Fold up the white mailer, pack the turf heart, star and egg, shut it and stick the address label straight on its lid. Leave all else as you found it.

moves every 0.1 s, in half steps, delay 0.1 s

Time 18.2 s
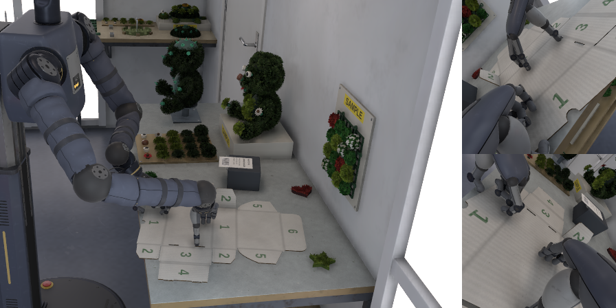C527 R496754624502600503502497600094t515493624i521601625m504601625r488602622l472600604e434683562 L459758649507600499402507517030t516484607i516422608m506457574r490460566l478461560e428711735

L521506501500500500500
L517500502498500494500
L513494501499500488500
Rm498499503 L511488501497500482500
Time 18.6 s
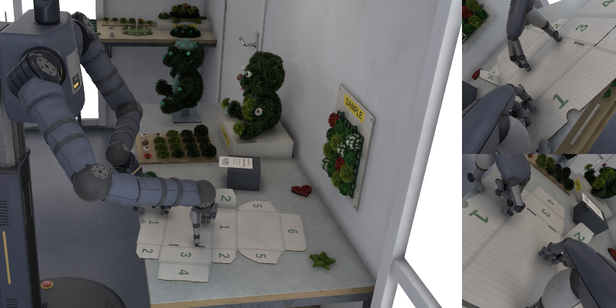C527 R496754625502600502502498600094t515492624i521601625m504601624r488602622l472600604e434683562 L460758649509600498402509518031t517485608i516422608m506457574r490460566l478461560e429711736

L511482501497500480500
L511478501497498480500t498497498
L515472500494498479500
L518468499496500478500
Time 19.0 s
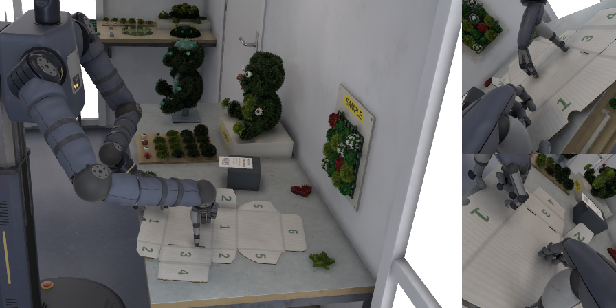C527 R496754625502600502502498600094t515492624i521601625m504601625r488602622l472600604e434683562 L460754649522597496404523517031t517485608i516422608m506457574r490460566l478461560e428712737

L524464498496500478500e513492503
L532460498495500481500t500497498e519488503
L545464499495500483500
Rm500498502 L557470498498500484500t501497498
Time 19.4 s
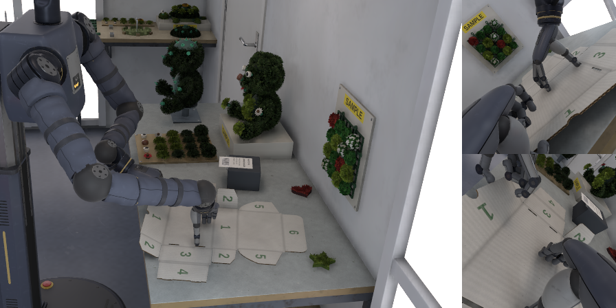C527 R496754625502600502503498600093t515493624i521601625m502602625r488602622l472600604e434683562 L464746649537592493409538516030t515485607i516422608m506457574r490460566l478461560e429710738

L567480497499498490500t501497498
L578496498500498498500e529482499
Rt502502500m502498503 L579512500501500504500t501499499e529480501
Rm503498503 L575520503502500506500t501500499e523482500
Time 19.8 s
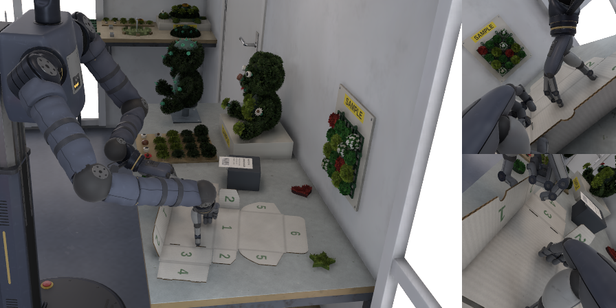C527 R497754625503600502503498600093t515493624i521601625m501602625r487602622l472600604e434683562 L475741649544590492412544516027t516482606i516422608m506457574r490460566l478461560e434708738

L566530506502500506500t500501500e516488500
Rm503497502 L556542508t499502500e509494502
Rm504497502 L544548511500500500500e501500502
Rt502503501 L530548513499498496500t499503500e495504503
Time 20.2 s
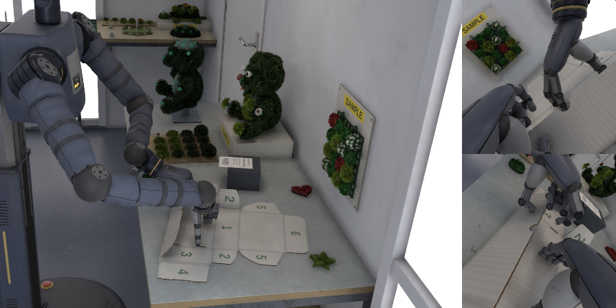C527 R497754624503600503504497600093t515493624i521601625m502602625r488602622l472600604e434683562 L488747650540591493410541517027t517482606i516422608m506457574r490460566l478461560e438705738

Rt502503501 L520530515501498498500t499503500
Rm505496502 L514502513503500503500t498505501
L493472512503502510500t497507501
Rm505495502 L467450509503504512500t497505501e509488518
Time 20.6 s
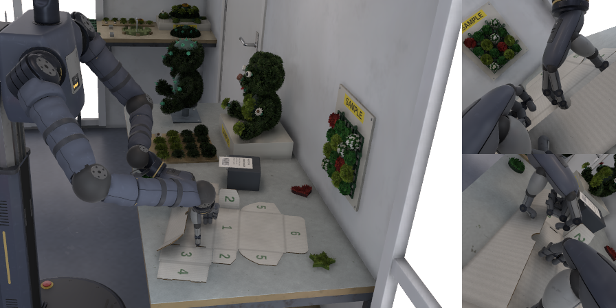C527 R497754624503600503504497600093t515493624i521601625m502603625r488602622l472600604e434683562 L489748650540591492410541517028t518482606i516422608m506457574r490460566l478461560e438705739

L441444505504504514500t498503500e505492511
L427454504504504514500t498502500i499499500e495502505
Rt500504501 L423466516503502514500t498504503i499497504e489506513
Rm504495503 L426472534504502515500t500501502i499498502
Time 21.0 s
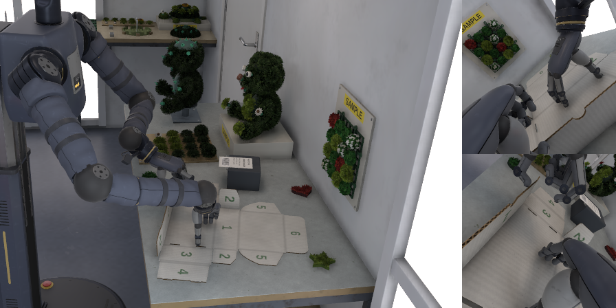C527 R497754625503600502504497600094t517493624i521601625m504602625r488602622l472600604e434683562 L476737652531595493407532520032t514486608i516422608m506457574r490460566l478461560e438704742

Rt499504501 L433480552504504515500t501504508i500495509
L439488569504506515500t502503508i500495508
L446504580504506515500t501504508i500492511e475486579
L457518583505504511500t501503507i500498506e469480587
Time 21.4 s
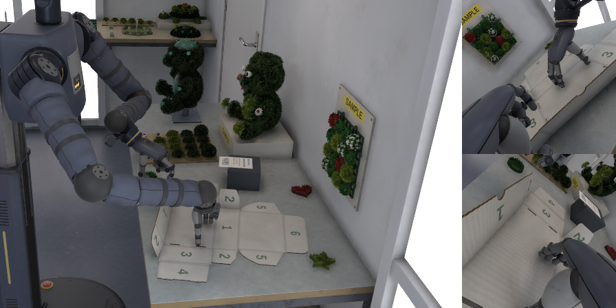C527 R497754624503600502504497600093t516493624i521601625m504602625r488602622l472600604e434683562 L460732663520598494405521523039t515491615i515416616m506457574r490460566l478461560e434704751

Rt498504500 L466524575t500504506i500497506e465480579
Rm503494502 L472522559501502504500t502504505i500498503
Rt498504501 L485516537t502502503
hold
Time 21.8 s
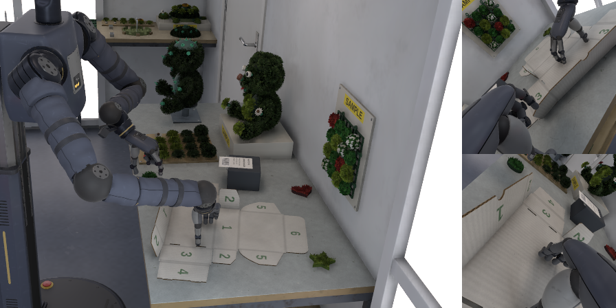C527 R497754624503600503505497600094t516493624i521601625m504602625r488602622l472600604e434683562 L451736679515599496405516526047t516496623i515410625m506457574r490460566l478461560e426700768

L502502501501500502500t500501500
Rt498504501 Lt498501500
hold
Rm504494502
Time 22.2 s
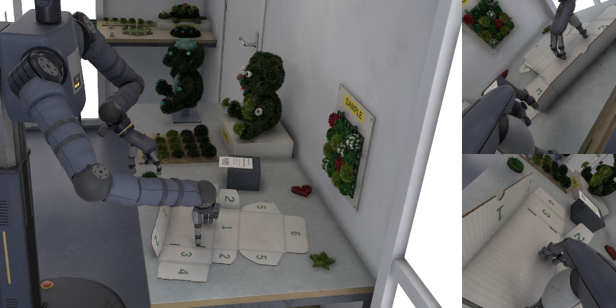C527 R497754625503600502505497600093t516493624i521601625m504602625r488602622l472600604e434683562 L450737681514599496405515526049t516497624i515410625m506457574r490460566l478461560e425699771

L506502498
L508504498
Rm504493503 L507504496
hold
L504502499
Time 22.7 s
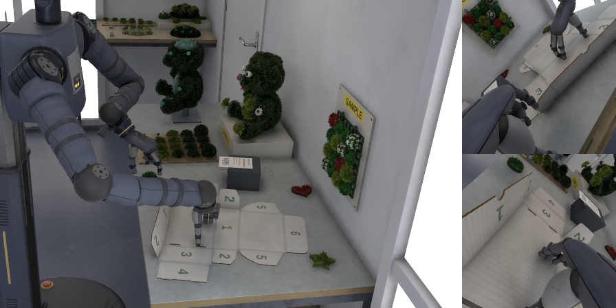C527 R497754625503600502505498600094t516493624i521601625m504602625r488602622l472600604e434683562 L451737681514599496405515526049t515497624i515410625m506457574r490460566l478461560e425699770

Rt497504501
L504504501
L510524506500502500500
L518546512499504498500
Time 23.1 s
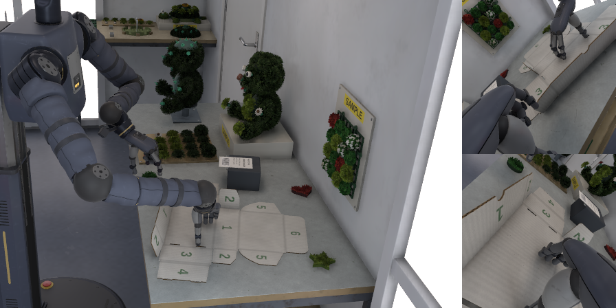C527 R497754625503600502505497600093t515493625i521601625m504601625r488602622l472600604e434683562 L451738681515599496405515526049t515497624i515410625m506457574r490460566l478461560e425699770

L526552514499504498500
L534546512499504498500e502488514
L541528506
L546512501
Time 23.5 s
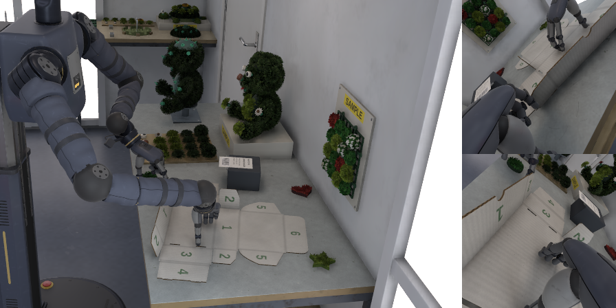C527 R497754625503600502505497600093t515493625i521601625m504601625r488602622l472600604e434683562 L457748684516599495406517529049t515497624i515410625m506457574r490460566l478461560e424697774

Rm504493502 L546502494
L547498490
L545494482501500502500i500499500
L543490474502500506500i500498501e537494474
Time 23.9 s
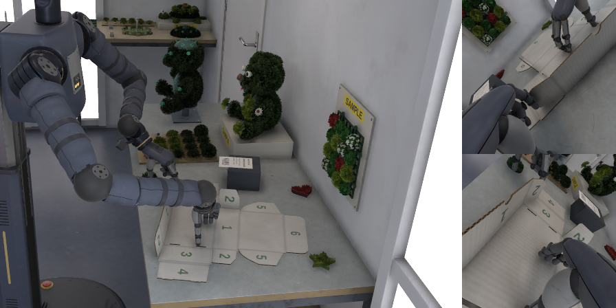C527 R497754625503600502505498600093t515493625i521601625m504601625r488602622l472600604e434683562 L466748683516599495406517529049t515497624i515411625m506457574r490460566l478461560e427696773

L536482464505500511500
L528476456506500515500
L514472449505500517500
L501472446505500519500
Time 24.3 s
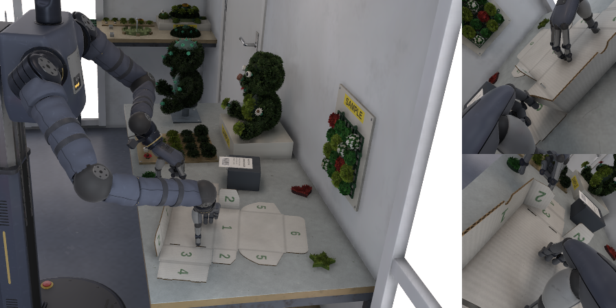C527 R497754625503600502505498600093t515493624i521601625m504601625r488602622l472600604e434683561 L472744675507600498405507529049t515497624i515409626m506457574r490460566l478461560e436695765

Rt497504500 L488482445i501499499e531504443
L480494447503500503500
L472504454
Rt496504501 L467510461
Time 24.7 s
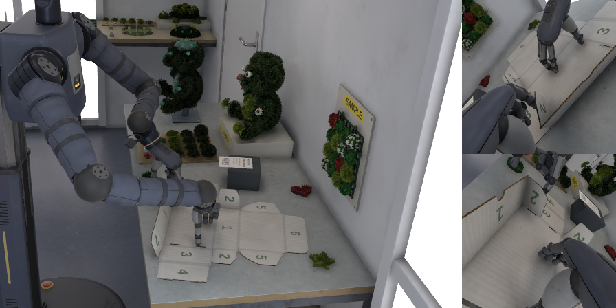C527 R497754625503600502505497600094t515492624i521601625m504602625r488602622l472600604e434683561 L468741664500600501404500529049t515497624i515409625m506457574r490460566l478461560e442696753

L467514469
L472516478
L499504498
L533490523501502502500i500501500
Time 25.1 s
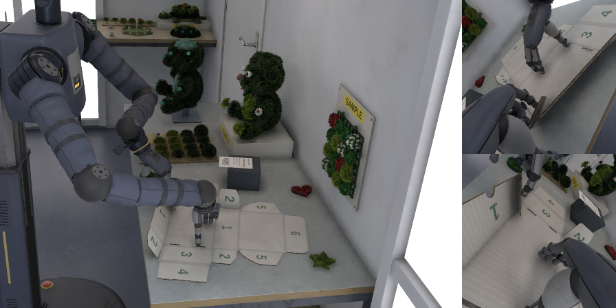C527 R497754625503600502505498600093t515493624i521601625m504602625r488602622l472600604e434683561 L461743658500600500404500529050t515497624i515408625m506457574r490460566l478461560e440701746

L552482540501504502500e516466545
L555482546499510502500e515460556
L554488548498520501500e509456566
L550496551500530500500t500499500i500502499
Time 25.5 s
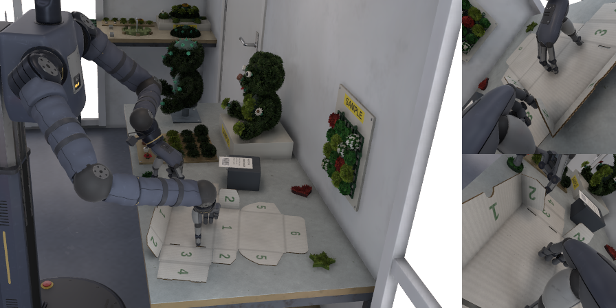C527 R497754625503600502505498600093t515493624i521601625m504601625r488602622l472600604e434683562 L471739667500600500406500535050t515497624i515409625m506457574r490460566l478461560e443695755

Rt497503501 L543502547500536500500t500496500i500504500
L535504540498536499500t500491500i500509500m500500498r500500498l501500498
L528504536495536497500t500498497i500502495m500499500r500500499l501500500
Rm504493503 L524504531495536497500t500496498i500503500m500499500
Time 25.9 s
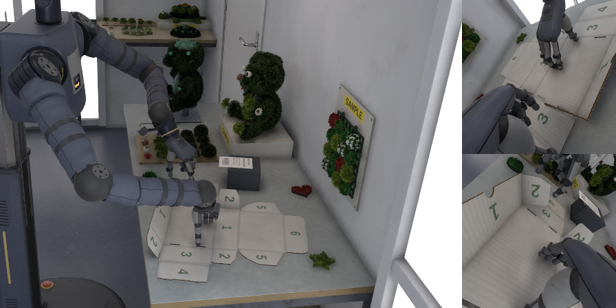C527 R497754625503600502505498600093t515493624i521601625m504601625r488602622l472600604e434683562 L479739677501600499419501558041t515492624i515415625m506456573r490460565l479461559e442685769

L522506529495536497500t501487499i501513499m500500498r500499499l500500499
L524508529495534497500t500502498i500502492m500501500r500500501l500500501
L524508529495534497500t500502493i500498492m500501501l500500501
L522506529495536497500t499505492i499493492l500500501
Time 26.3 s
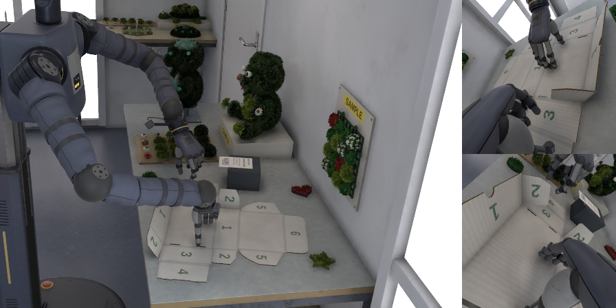C527 R497754625503600502505497600093t515493624i521601625m504601625r488602622l472600604e434683562 L483740684503600495437506578032t516487622i516423619m506457573r490460565l479461559e441676778

L522506529495536497500t499499491i500500492
L522508529496536499500t500496491i500504492e521442509
L522514527498536499500t501495493i501504496e523450500
L523518525498534499500t501493497i501506499m500500498r500500498l500500498e510484497
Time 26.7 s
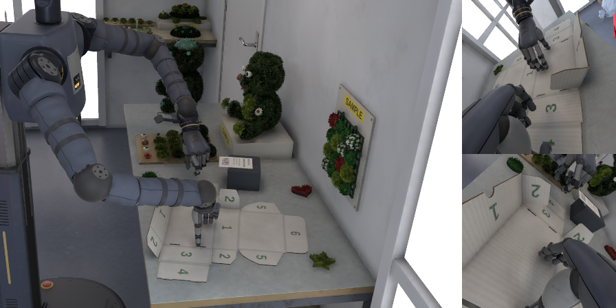C527 R497754625503600503505497600094t515492624i521601625m504601625r488602622l472600604e434683562 L487741691504600491461510592033t515487610i516421609m506457574r490460566l479461560e444665782

L521526524498534499500t500499499i500501499m500499500r499500500l500500499e498518494
L518532520498536501500t500497500i501504498m500500499r500500499l500500499
L515536519498538501500t500501498i500498499m500500501r500500501l500500501
L515538517500536500500
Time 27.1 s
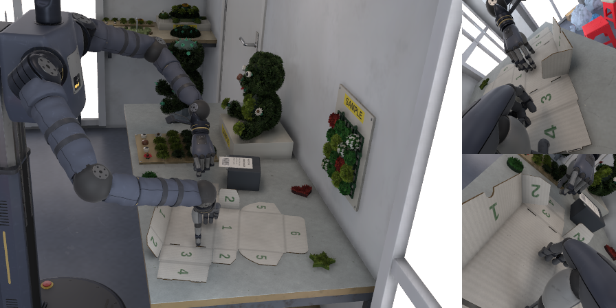C527 R497754625503600502505497600093t515493624i521601625m504601625r488602622l472600604e434683561 L491747696502599489486511598027t516483608i516425607m506456573r490460565l478461559e444667780

Rm504493502 L509526510500524500500
Rt498503500 L505512503
hold
hold
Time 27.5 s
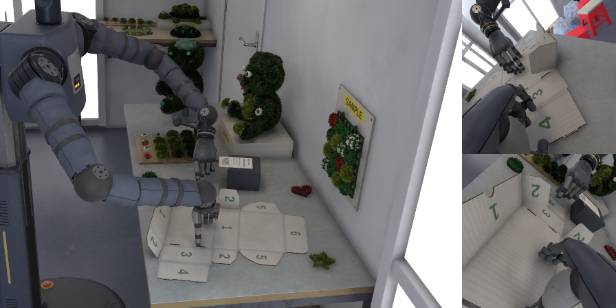C527 R497754625503600502505497600094t515492624i521601625m504601625r488602622l472600604e434683561 L492751698500599488500512599029t516484607i516423607m506457574r490460566l478461560e445673777

L504516499502500499500
L504528499504500501500
L503534497
L503532495
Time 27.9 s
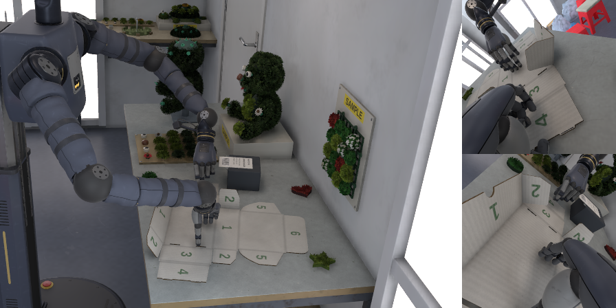C527 R497754625503600503505497600094t515492624i521601625m504601625r488602622l472600604e434683561 L492755698500599490500510599029t516484607i516423607m506457574r490460566l478461560e445674776

L502524493
Rt497504501 L502516493
L503510487e504500493
L501508481e510498489
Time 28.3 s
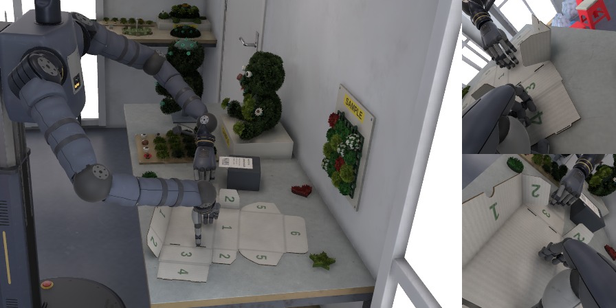C527 R497754625503600503505497600094t515492624i521601625m504601625r488602622l472600604e434683562 L492758697500600490500510600029t516484607i516423607m506457574r490460566l478461560e445677774

L502502483
L500498492
Rt498505501 L500500500
L502506508
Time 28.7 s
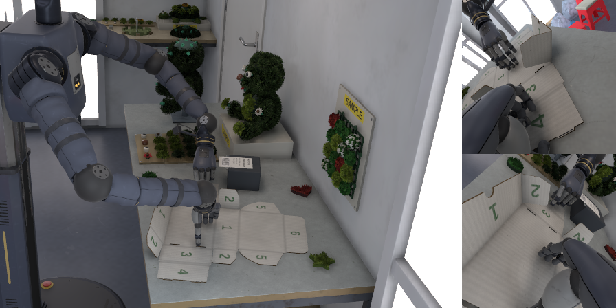C527 R497754625503600503505497600094t515492624i521601625m504601625r488602622l472600604e434683562 L492758696500600490500510600030t516485607i516422607m506457574r490460566l478461560e446676773

Rm504493503 L502510500
L503508487
L502500485496500501500
L501490489492500500500
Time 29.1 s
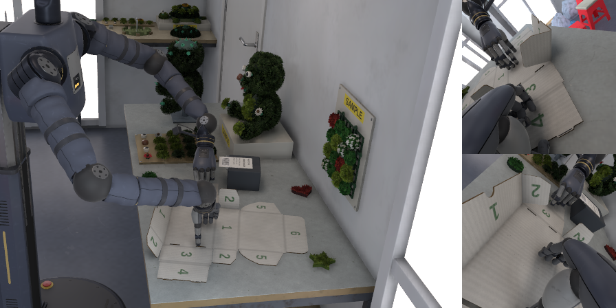C527 R497754625503600502505497600094t515492624i521601625m504601625r488602622l472600604e434683562 L492758696501600490500510600030t516485607i516422607m506457574r490460566l478461560e446676773

Rt498505501 L501480489488500501500
L501474489486500502500t500498499
L501470487482500501500t500497499
L502468483480502501500
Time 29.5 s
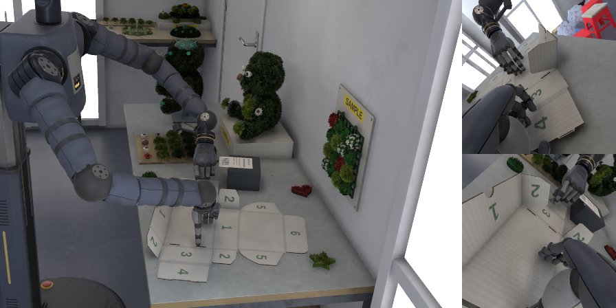C527 R497754625503600502505497600094t515492624i521601625m504601625r488602622l472600604e434683561 L492753695500598481499519598032t516486608i516422607m506457574r490460566l478461560e444677775

L500468477480502501500t500496498
L501468473480500501500t499495498
L500472467480500501500e494508500
L501478471484502500500
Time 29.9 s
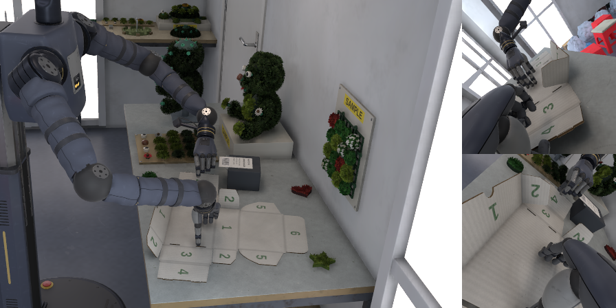C527 R497754625503600503505497600094t515492624i521601625m504601625r488602622l472600604e434683561 L492746692501594467500533594030t517485607i516422607m506457574r490460566l478461560e440679777

Rm504494502 L502502491494502501500
Rt498506501 L502526516502500501500
Rm503494502 L503538528504500501500t498499499
L505542528506500500500
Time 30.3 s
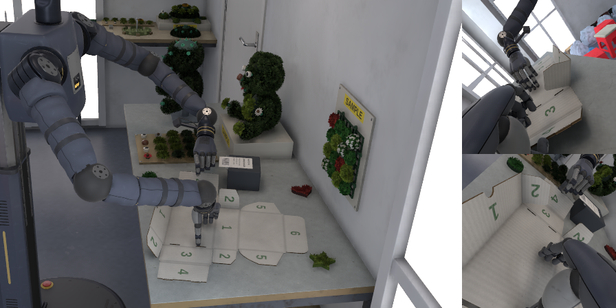C527 R497754625503600502505497600094t515492624i521601625m504601625r488602622l472600604e434683562 L492746694500594465500535594027t516482606i516422607m506457574r490460566l478461560e439679778

L505544519t499500500
Rt498505501 L504542509502500501500t501499500i500503500
L505526497498500501500t501498500r500500499l501500499
L507508486492500500500t501498500r500499500l501500500
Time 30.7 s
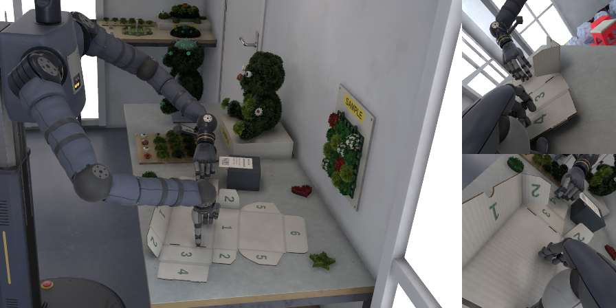C527 R497754625503600502505498600093t515493624i521601625m504602625r488602622l472600604e434683562 L492755697500594467500533594026t515481606i516424607m506457574r490460566l478461560e438683776

L506500482490500501500t501497500i501503499
L506500484490500501500t501491498i501509497m500500497r500500498l500500498
L506500490492500500500t502484496i503515494r500500497
L503500497494500500500t502483495i503516494m500500497l501500497
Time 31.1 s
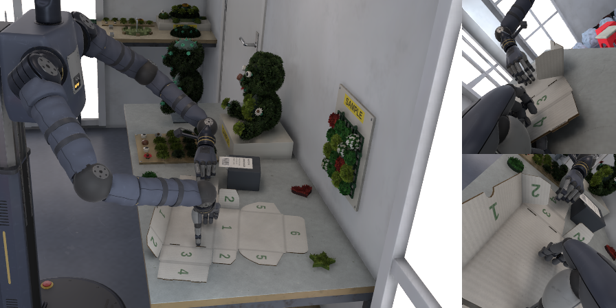C527 R497754625503600502505498600093t515493624i521601625m504602625r488602622l472600604e434683562 L493755694500591460500540591016t516475605i517431605m506457573r490460565l479461558e437686773

Rt499504501m503493503 L502500499494500502500t502487496i502511496m500500497r500500497l501500497
L502500499494500502500t501494498i500504500m500500497r500500497
L504498499494500502500t501496499i500502501m500500497l500500498
L504498501496500501500t501495498i501504500m500500497r500500497l500500498
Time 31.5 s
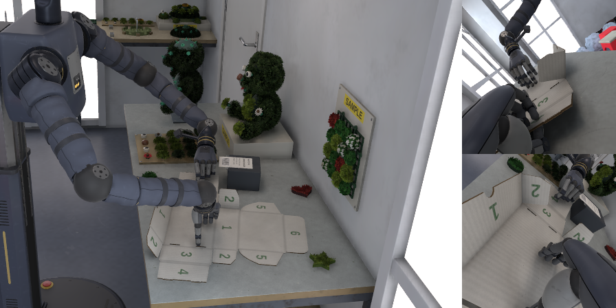C527 R497754625503600502505497600093t515493624i521601625m504601625r488602622l472600604e434683562 L493754694500589455500545589000t518463602i519442602m506457569r490460561l479461555e436688773

L504498501496500499500t501489495i502513495m500500497l500500498e501498502
L504500501494500500500t502484492i502515494m500500497r500499497l500499498
Rm503493502 L503500503t502483491i502516493m500500497l500499498
L504500507t502482489i502516492m500499498
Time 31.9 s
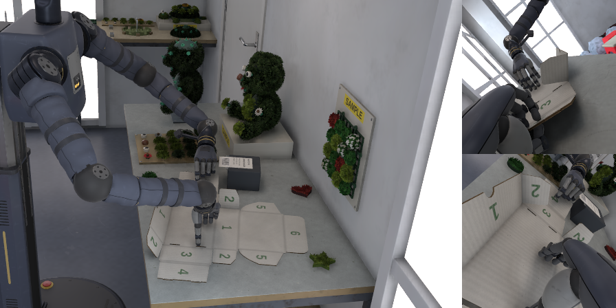C527 R497754625503600502505497600093t515493624i521601625m504601625r488602622l472600604e434683562 L493753694500587451500549587000t518461604i520443604m506456565r491459558l479460553e436688773

L506500509498500501500t502482488i502517490m500499498r499499499l500499499
L507500511t503481487i504518489r499499499l500499499
L509500510m500499499
L508500508
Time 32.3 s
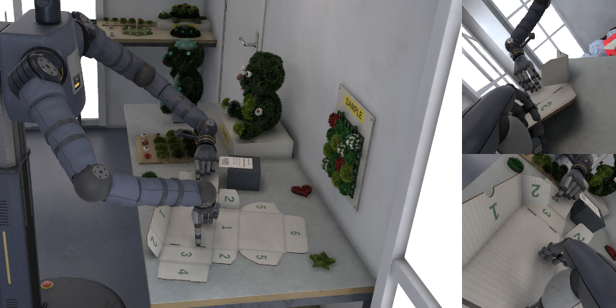C527 R497754625503600502505498600093t515493624i521601625m504602625r488602622l472600604e434683562 L493752694500586450501550586000t517460605i519443606m506455563r490458557l478459551e436689773

L508500508i504519488r500499499
hold
hold
Rm503492502 L508490498517498502500
L507478486533498502500
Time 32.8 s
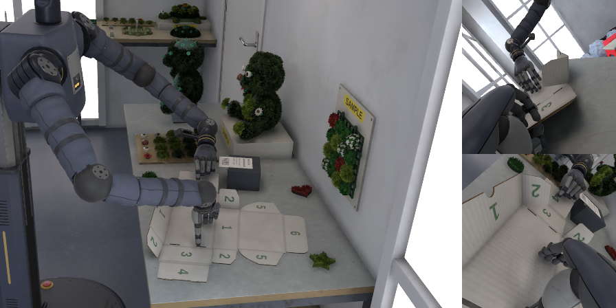C527 R497754625503600502505498600093t515493624i521601625m504602625r488602622l472600604e434683562 L493752694500586450501550586000t517460605i519443606m506455562r490458556l478458551e436688773

L507474478537500499500
L505476472535500499500e548438500
L506480466535498501500
L505482462537498501500
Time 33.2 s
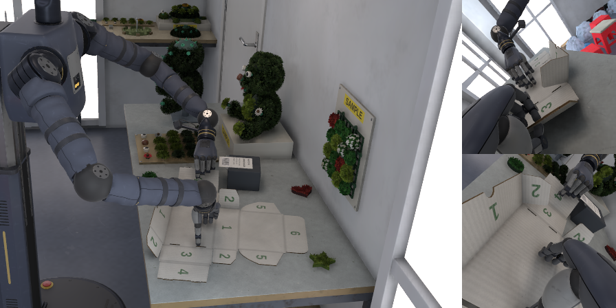C527 R497754625503600502504498600094t515492624i521601625m504601625r488602622l472600604e434683562 L493747691500596472501528596000t517461605i519445606m506454562r490458556l478458551e443677775

L504486458537500501500
Rm503494503 L505488453535500501500
L506482451531500500500i503512490r500499500
L505474449527498499500t503478485i502510491
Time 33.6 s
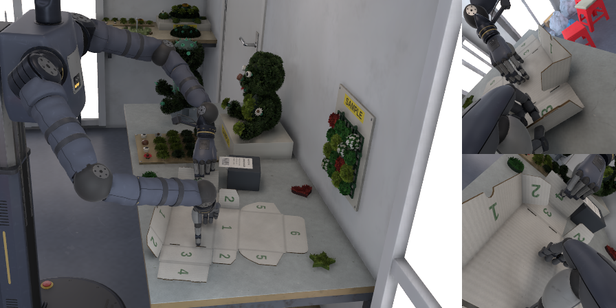C527 R497754625503600502504498600094t515492624i521601625m504601625r488602622l472600604e434683562 L492744685500600499501501600000t517464606i520450604m506453562r490458556l478458551e455665768

L504460451516498500500t503476483e536450454
L504450451509498502500t503476482
L504454443
L504462435502500501500i502510491
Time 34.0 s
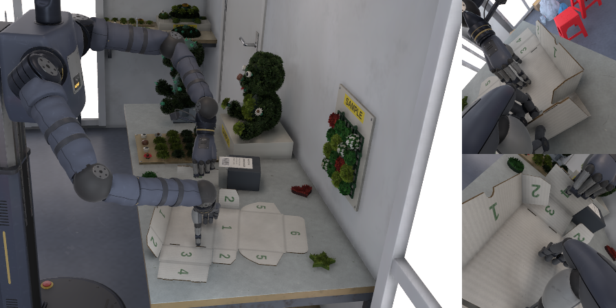C527 R497754625503600502504498600094t515492624i521601625m504601625r488602622l472600604e434683562 L492735676501599514500486599000t518465608i520450604m506453562r490457556l478458551e463654758

Rm504494503 L503478431506500500500
L503494431511500501500t503475481
L504506437513498501500t503476482e519490423
L503512448513498501500t502481488i501508494
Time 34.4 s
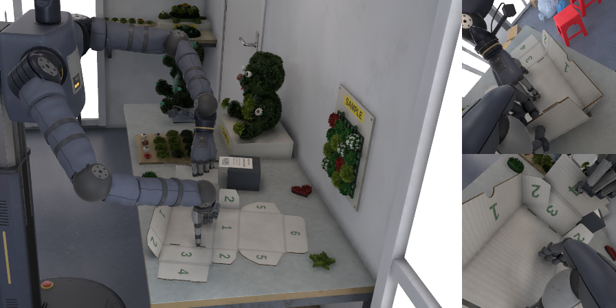C527 R497754625503600502505497600093t515493624i521601625m504601625r488602622l472600604e434683562 L492729663501598520501480598000t518465608i520450604m506453562r490457556l478458551e467650746

L505512480502500501500t501493496i501503498m500500501
L505506513492500502500t500501500i500499500
Rm504493502 L506504531488498501500t500503500i499498500
L507502535486498502500t500501500i499499500
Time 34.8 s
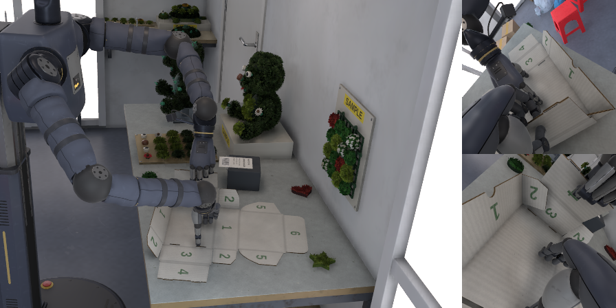C527 R497754624503600503505497600093t515493624i521601625m504602626r488602622l472600604e434683562 L492729658501597523501477597000t518465608i521450604m506453562r490457556l478458551e469649740

L507502542482500503500t500501500i500499500
Rm503493502 L505506552478500502500t500504500i499494501m500501501r500501501l500501501
L505508559477500500500t499508499i498488502m500501503r500500503l501502503e467522581
R488532495 L506504556478500502500t499503499i498492502m500502507r500502505l501502505
